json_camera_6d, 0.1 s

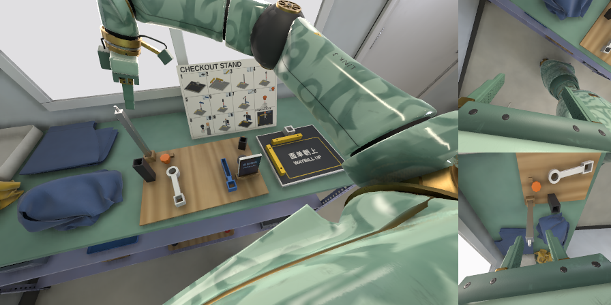R -267 -145 410, -35 64 69, 37 77 -52, 43. L -410 190 85, 0 61 79, 86 -40 31, 110. Base. Head -30 52. Camera 529, 0 -61 -79
{"right": {"position": [-0.267, -0.145, 0.410], "rotation": [0.861, -0.071, 0.503, 0.369, 0.768, -0.523], "gripper": 0.043}, "left": {"position": [-0.410, 0.190, 0.085], "rotation": [-0.507, -0.684, 0.525, 0.862, -0.401, 0.310], "gripper": 0.110}, "base": [0.000, 0.000, 0.000], "head": [-0.530, 0.916]}

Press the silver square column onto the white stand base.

{"right": {"position": [-0.308, -0.155, 0.400], "rotation": [0.889, 0.048, 0.456, 0.252, 0.779, -0.574], "gripper": 0.046}, "left": {"position": [-0.410, 0.190, 0.085], "rotation": [-0.507, -0.684, 0.525, 0.862, -0.402, 0.309], "gripper": 0.110}, "base": [0.000, 0.000, 0.000], "head": [-0.530, 0.916]}
